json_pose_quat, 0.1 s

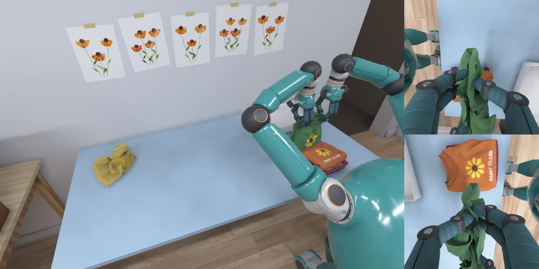R 419 -35 301, 1 6 -100, -100 -3 -1, 0, tips 0 -5 141, 12 7 144, -12 9 144. L 416 84 298, 0 -6 -100, 100 3 0, 4, tips 0 9 142, 12 -12 145, -12 -12 145. Base. Camera -197 693 843, 77 -21 -60, -30 -95 -6
{"right": {"position": [0.419, -0.035, 0.301], "rotation": [0.023, -0.719, 0.694, 0.017], "gripper": 0.000, "thumb": [0.000, -0.005, 0.141], "index": [0.012, 0.007, 0.144], "middle": [-0.012, 0.009, 0.144]}, "left": {"position": [0.416, 0.084, 0.298], "rotation": [0.022, 0.698, 0.716, -0.020], "gripper": 0.004, "thumb": [0.000, 0.009, 0.142], "index": [0.012, -0.012, 0.145], "middle": [-0.012, -0.012, 0.145]}, "base": [0.000, 0.000, 0.000]}

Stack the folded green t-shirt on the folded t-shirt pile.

{"right": {"position": [0.419, -0.034, 0.301], "thumb": [0.000, 0.016, 0.128], "index": [0.012, -0.011, 0.134], "middle": [-0.012, -0.011, 0.134]}, "left": {"position": [0.416, 0.085, 0.299], "rotation": [0.022, 0.697, 0.717, -0.020], "gripper": 0.000, "thumb": [0.000, -0.015, 0.127], "index": [0.012, 0.010, 0.134], "middle": [-0.012, 0.010, 0.135]}, "base": [-0.010, -0.029, 0.002]}
